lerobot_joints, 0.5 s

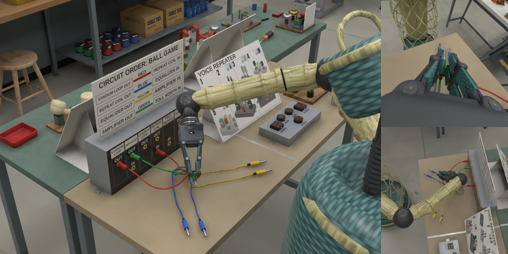R joints 95 39 70 88 -33 -85 73, 683 -98 138, -64 47 -61, 58 81 1, 14. Torso joints 693. Camera -275 743 1139, 63 -55 -55, -66 -75 0
{"j1.pos": 95.0, "j2.pos": 39.0, "j3.pos": 69.9, "j4.pos": 88.4, "j5.pos": -33.0, "j6.pos": -84.5, "j7.pos": 72.6, "grip.pos": 12, "t1.pos": 692.5}

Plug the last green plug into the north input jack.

{"j1.pos": 96.0, "j2.pos": 46.2, "j3.pos": 69.5, "j4.pos": 92.8, "j5.pos": -29.1, "j6.pos": -69.3, "j7.pos": 83.3, "grip.pos": 0, "t1.pos": 687.9}
